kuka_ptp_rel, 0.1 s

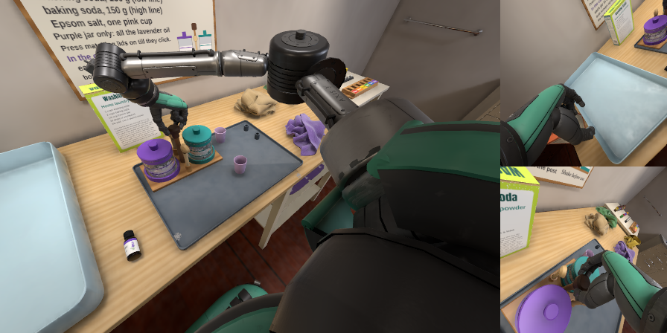R joints 105 31 -101 84 65 -103 120, 587 -198 161, 1 1 -100, 35 -94 -1, 28, tips 16 25 124, 24 66 125, 6 69 125, -10 42 56, -22 42 51. L joints -6 76 46 120 89 -89 7, 408 386 298, -1 -1 -100, -97 26 1, 29, tips 15 -17 124, 15 -78 125, 6 -44 74, -10 -40 66, -22 -39 59. Torso joints 242. Base. Head -42 42. Camera 117 -56 493, 46 -50 -74, -66 -74 9

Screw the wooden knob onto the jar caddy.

R: PTP_REL {A1 0.78, A2 -2.69, A3 -2.42, A4 -4.73, A5 4.34, A6 -0.80, A7 4.87}
R: GRIP(12.9)
L: PTP_REL {A1 -0.22, A2 -0.03, A3 -0.33, A4 0.00, A5 -0.21, A6 0.34, A7 -0.03}
L: GRIP(28.9)
SET_torso({t1 1.9})
